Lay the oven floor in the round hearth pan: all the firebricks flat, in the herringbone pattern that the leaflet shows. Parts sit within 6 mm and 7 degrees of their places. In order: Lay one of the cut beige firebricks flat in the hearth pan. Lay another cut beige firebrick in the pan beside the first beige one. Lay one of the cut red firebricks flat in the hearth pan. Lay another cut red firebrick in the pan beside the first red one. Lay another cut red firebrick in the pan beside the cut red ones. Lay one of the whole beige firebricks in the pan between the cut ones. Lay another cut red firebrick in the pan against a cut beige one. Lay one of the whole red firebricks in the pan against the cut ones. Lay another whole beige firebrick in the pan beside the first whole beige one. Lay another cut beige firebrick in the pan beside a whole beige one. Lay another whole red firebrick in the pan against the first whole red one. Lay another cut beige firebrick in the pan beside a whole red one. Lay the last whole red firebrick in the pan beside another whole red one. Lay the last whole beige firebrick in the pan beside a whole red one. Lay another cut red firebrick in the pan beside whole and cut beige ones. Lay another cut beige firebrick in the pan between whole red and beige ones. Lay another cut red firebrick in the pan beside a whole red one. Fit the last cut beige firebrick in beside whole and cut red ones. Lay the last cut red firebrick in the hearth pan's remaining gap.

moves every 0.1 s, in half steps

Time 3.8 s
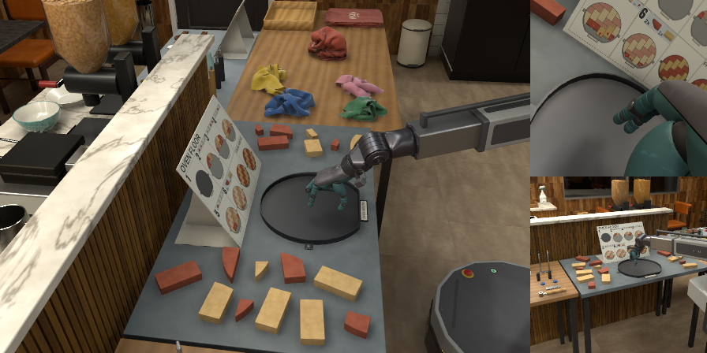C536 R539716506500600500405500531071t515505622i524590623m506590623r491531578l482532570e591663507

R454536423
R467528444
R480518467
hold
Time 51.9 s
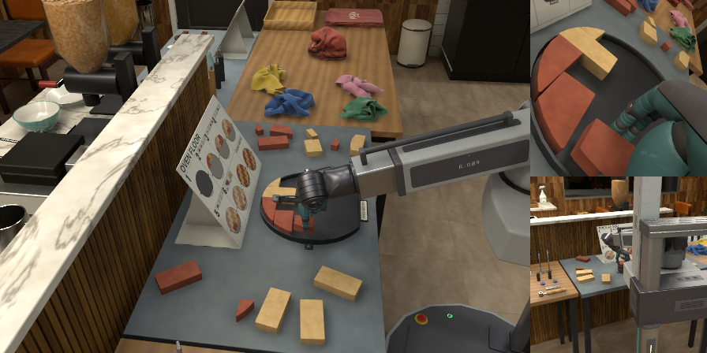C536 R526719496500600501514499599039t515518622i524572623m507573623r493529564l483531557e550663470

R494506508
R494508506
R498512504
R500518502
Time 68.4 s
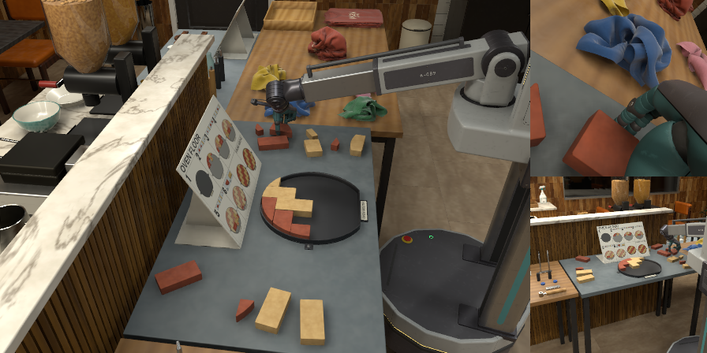C536 R510727640500600500531500595049t515515622i523579623m507579623r492530573l483531563e529672609

R501442488500492500500t501524494r500499496l501500496
R504430470500482500500r500499496l501500496
R510450434500460500500r500499496l501500496
R513480401500440500500r500499496l500500497
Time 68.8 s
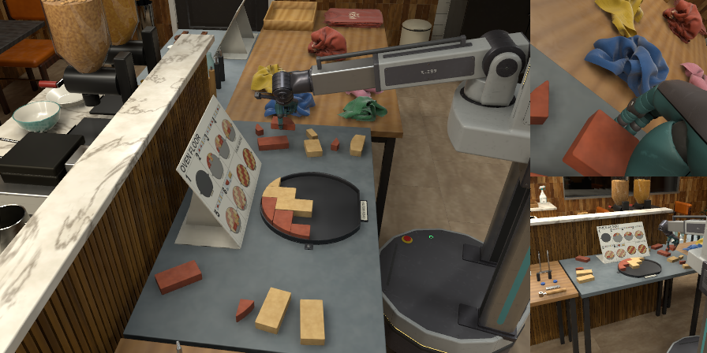C536 R511717633500600500515500599049t515515622i523579623m507579623r492528569l484531559e535662602

R516496385500432500500r500500496
R516500381500430500500
R514500381498428500500
R514500383498430502500r500500497
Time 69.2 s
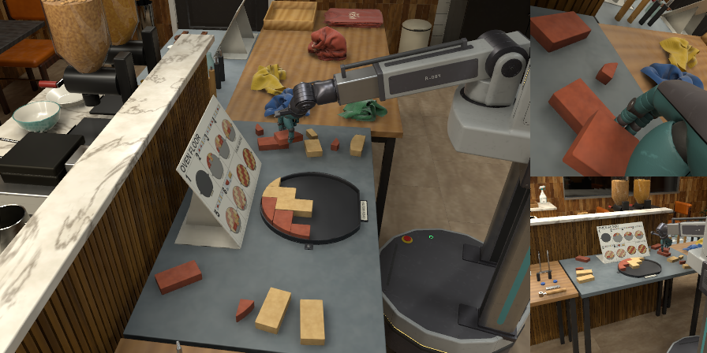C536 R515716604501600501458500591049t515515622i523579623m507579623r492528566l483531557e552661583

R514500383498430502500
R516498381498428500500
R514498381498428500500
R514500383498430500500
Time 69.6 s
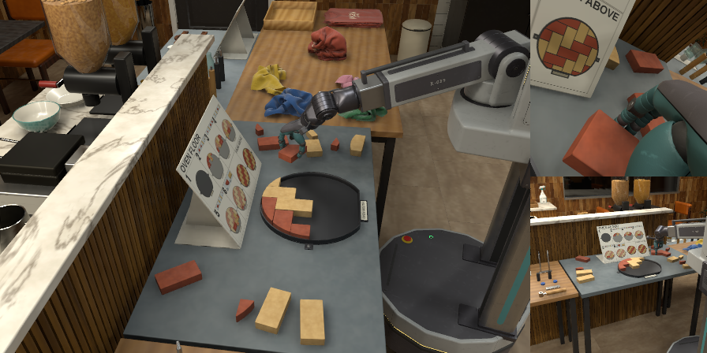C536 R518716578500600502418499558049t515515622i523579623m507579623r492528565l483531556e566660570

R514504387496432500500
R514510395496436500500
R508516416496448502500
R505518442496464502500
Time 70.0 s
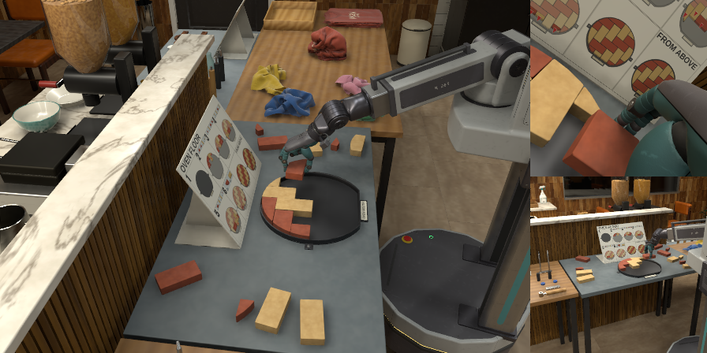C536 R521719558500600501402500519049t515515622i523579623m507579623r492528565l483531556e572662562

R502512470498480500500
R500504492
hold
hold
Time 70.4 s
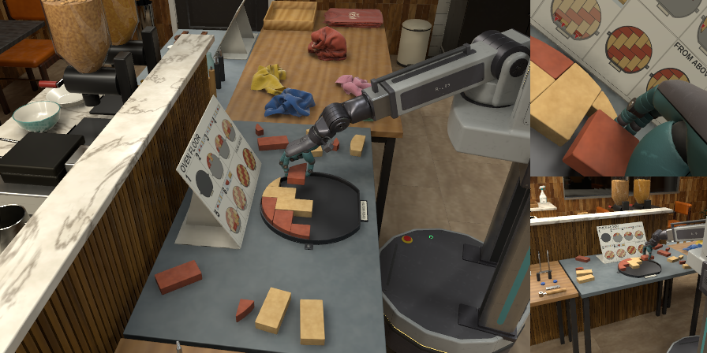C536 R522720555500600501401500514049t515515622i523579623m507579623r492528565l483531556e573663561

R498504504498500500500
R500508502
R500510502
R500510502
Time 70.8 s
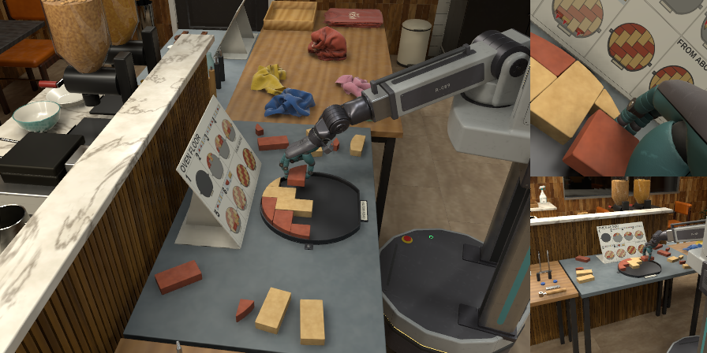C536 R522722555500600500401500513049t515515622i523579623m507579623r492528565l483531556e573665561

R498514504
R498516502
R500516502
R500516502
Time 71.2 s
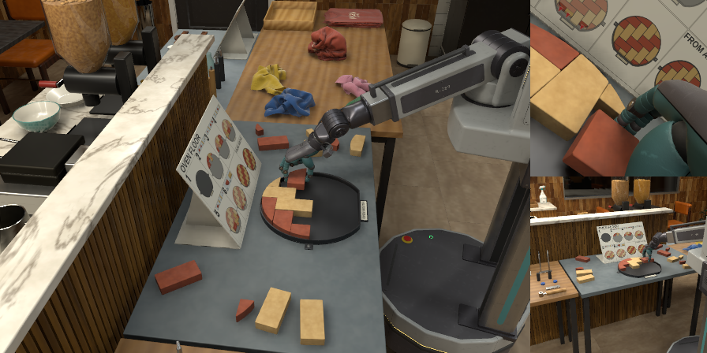C536 R522726555500600500401500513049t515515622i523579623m507579623r492528565l483531556e573667561

R500518502
R500518502
R500512500
R498506500t500518497i500493500m499489498
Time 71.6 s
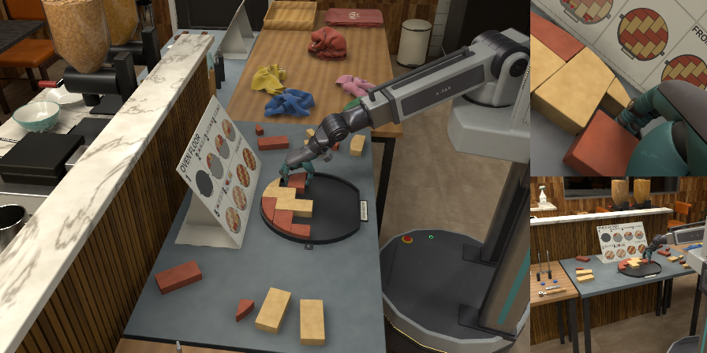C536 R522729555500600500401500513049t515515622i523579623m507579623r492528565l483531556e572671561

Rt500506499i500498500m500496499r500500499
Rt500499500i500501500m500501500r500500501l500500501
Rr499500500l500500499
Rt500499500i500501500r500500499l500500499
Rt500499500m500501500r500500499l501500500
Rt500497500i500503500m500503500l500500501
R500500502t500497500m500503500
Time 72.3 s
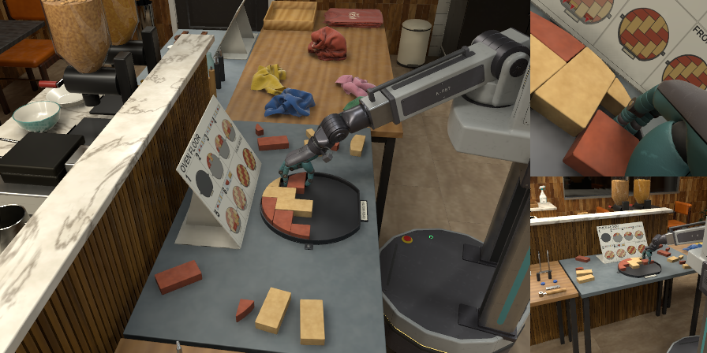C536 R521729555500600500401500513055t515512622i524582623m507582623r492528565l483531556e572671561

Ri500502500r500500501
Rt501500500r500501505l500500506
R500498502500500502500t500499500i500502500m500502500r500501505l500499507
R504492502503500514500l500501510
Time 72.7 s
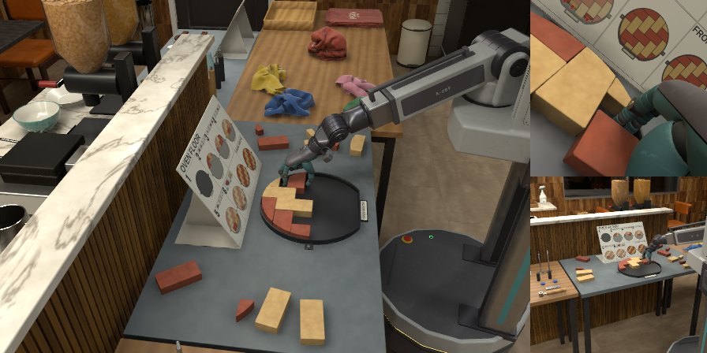C536 R521729555500600500401500513059t515510622i524584623m507584623r492528568l483531559e573671561

R506484502504500528500r499502506l500500504
R506482502504500536500r499502506l500500503
R500484500504500536500l500501502
R490492501503498522500r500501503l500501502
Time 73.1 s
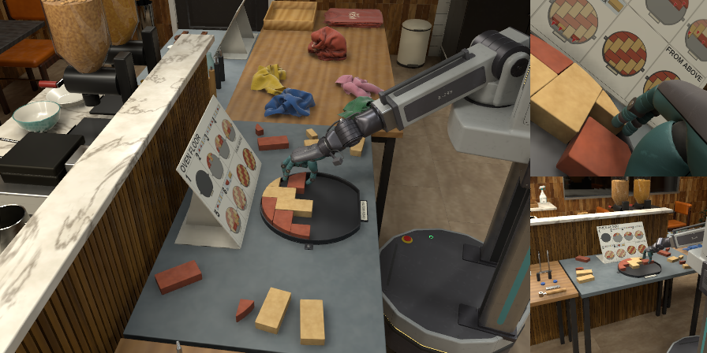C536 R522726555479598503403479513062t515509622i524586623m507586623r491531576l482531565e583674560

R480498503t500501500l500502505
R474502505l500501504
R474500507
R480500507
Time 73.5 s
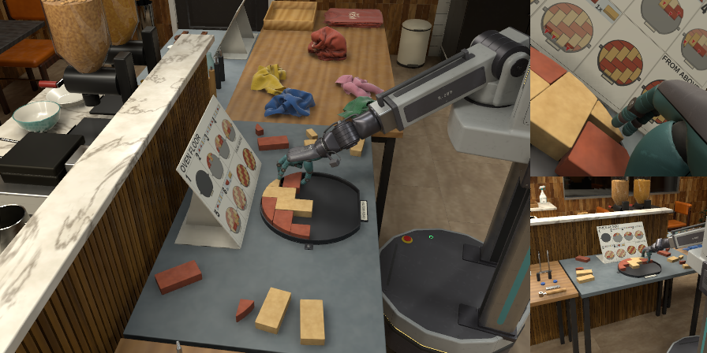C536 R517725555473596504404473512062t515509622i524586623m507586623r491531578l482532569e579675560

R486500505
R492500502l500500501
hold
Rt500502500
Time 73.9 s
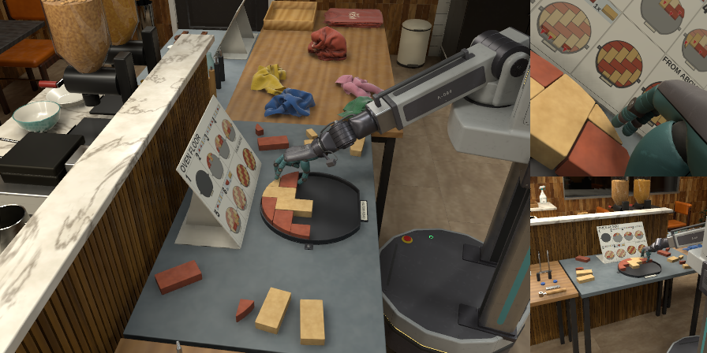C536 R515725556473596504405473512062t515509622i524586623m507586623r491531578l482532570e578675560

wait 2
R502496502
R504492502
R500480504499502490500
R495468510497502480500t500498500i500502500m500502500
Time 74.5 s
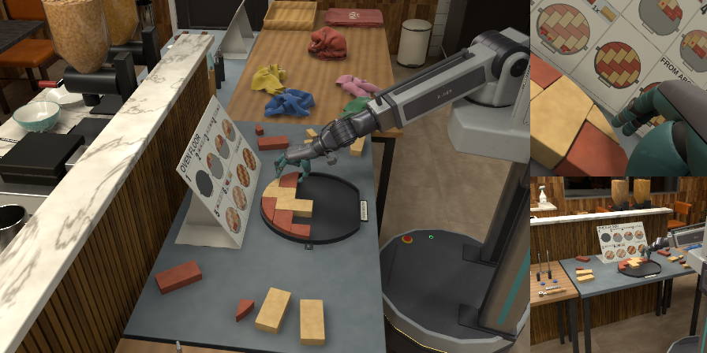C536 R516723556476597504404475513060t515510622i524586623m507586623r491531578l482532570e577672561

R488462533495500476500t500497500
R481464561495498476500
R473478589497498476500
R468492606497500476500
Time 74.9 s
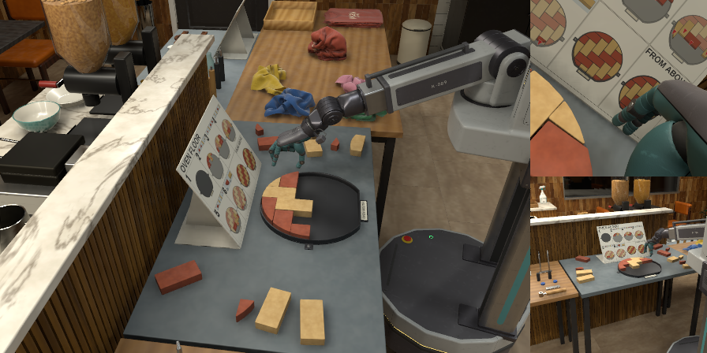C536 R513717567493600501401493513065t515508622i524588623m507587623r491531578l482532570e568662571

R468498614
R468500616500500496500
R462500614500498500500
R454500610500494500500
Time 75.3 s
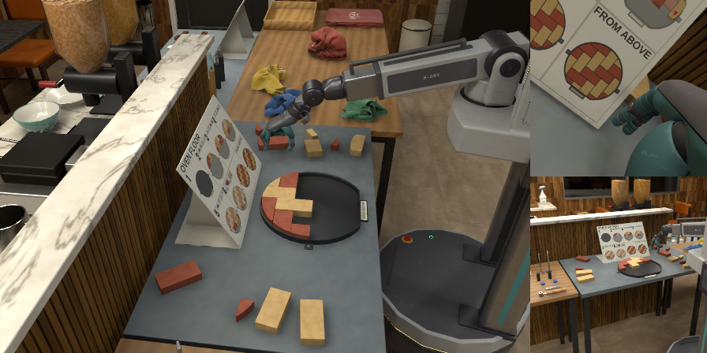C536 R506717591500600499401500512065t515508622i524588623m507587623r491531578l482532570e558661591

R444500603502492500500
R435500599502490500500
R423500590502486500500
R415500584500484502500
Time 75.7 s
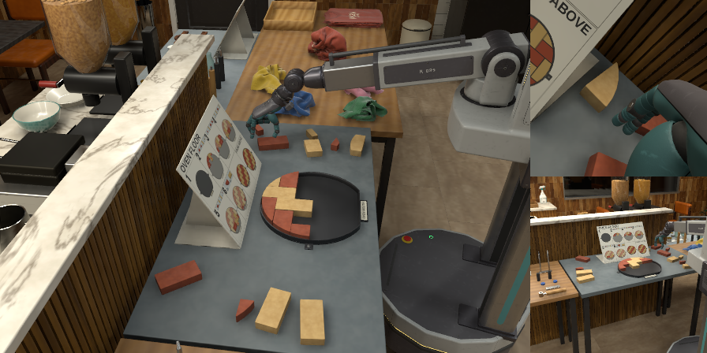C536 R492717612501600500400501504065t515508622i524588623m507587623r491531578l482532570e543661610

R410500575500482502500
R408500571502480502500
R410506567502480502500
R417510562500482502500
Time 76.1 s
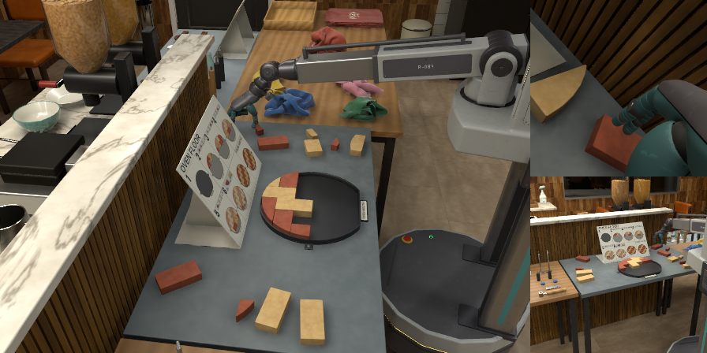C536 R472717627501600500401501489065t515508622i524588623m507587623r491531578l482532570e523662628

R433514551500486502500
R452516535500490502500
R477512519
R494504506
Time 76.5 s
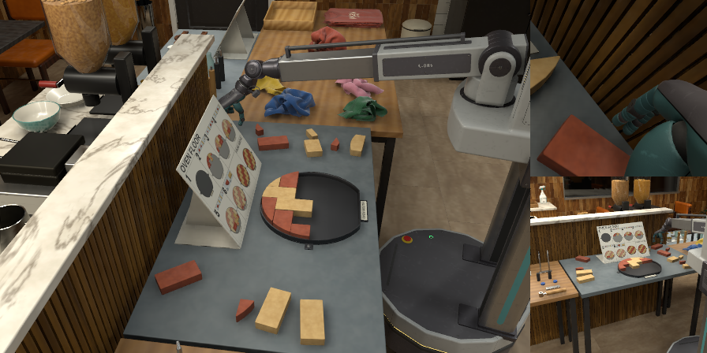C536 R461720635500600500402500481065t515508622i524588623m507587623r491531578l482532570e511666637

R500498500500500500500
hold
hold
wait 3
R502500500
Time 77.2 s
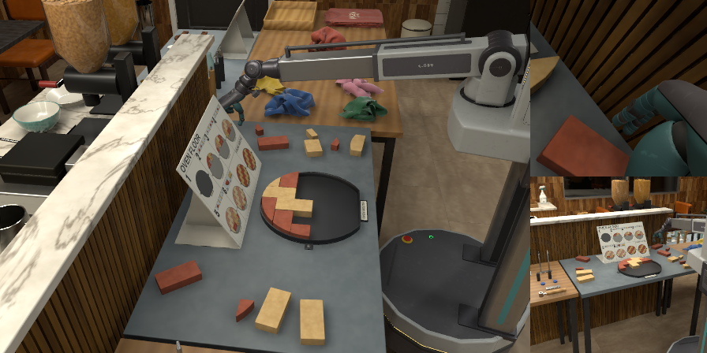C536 R461720635500600500402500481065t515508622i524588623m507587623r491531578l482532570e511665637

hold
hold
hold
R498516500500498500500
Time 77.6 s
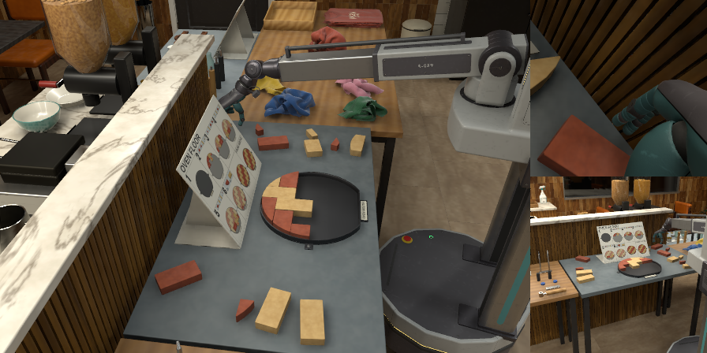C536 R461720635500600500402500481065t515508622i524588623m507587623r491531578l482532570e512665637

R494534498
R496542498500498500500
R500540500t500503500i500501500m499498500
R500528502t500506500i500498500m499495500
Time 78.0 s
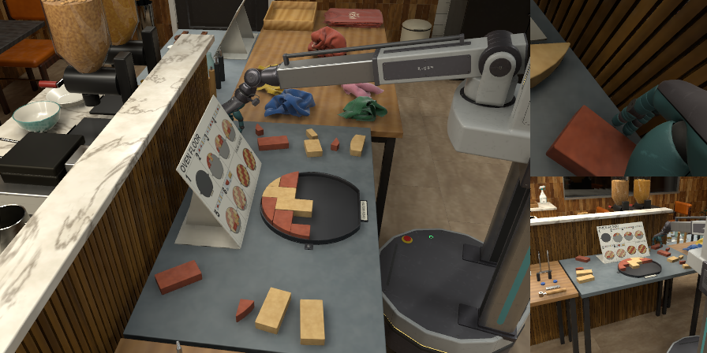C536 R461729634500600500402500480063t515509622i524588623m506586623r491531578l482532570e511672637

R500516502t500509500i500494500m500492500
R500508502t500510500i500491500m500490500
Rt500503500i500490500m500495500
Rt500499499i500501500m500498499
Rt501509498i499499500m500494498r500499497l501500498
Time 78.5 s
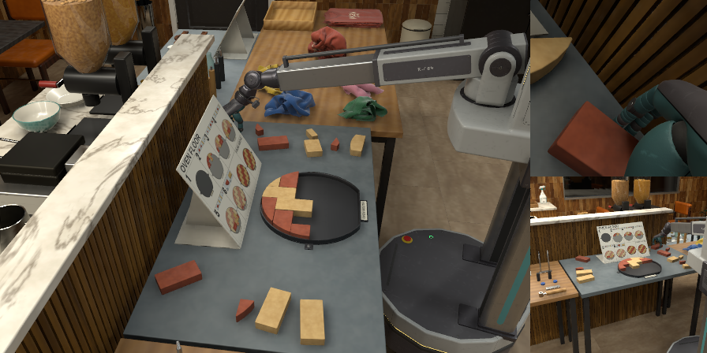C536 R461730634500600500402500480053t515512622i524581623m506580623r491531578l482532570e510674637

Rt502519496i499494500m500489497r500499496l501499496
R502498502t502522496i499491500m500488498r500499496l502499496
R500494502t501522495i499489499m499485497r500499496l501499496
R500482500t501523495r500499496l501499496
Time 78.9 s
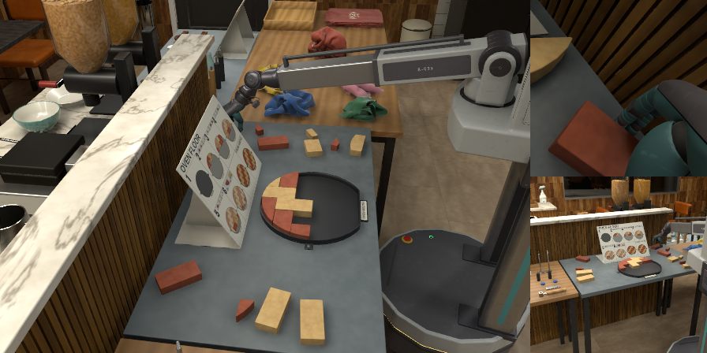C536 R461730634500600500402500480049t515515622i523579623m506579623r492530574l483531565e510674637

R502466500r500499496l501499496
R508444496r500499496l501500496
R517430489500504500500r500499496l501500497
R546446468500510500500r500499496l500500497
